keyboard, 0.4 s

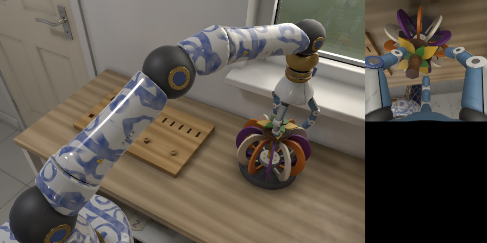R 263 612 654, 2 100 1, 33 0 -94, 81, tips 0 -49 147, 41 24 146, -41 24 147. Base. Camera 816, -1 68 73, 100 2 0

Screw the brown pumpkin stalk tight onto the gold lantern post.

> a16 r19 w14 x1 thumb 0 1 0
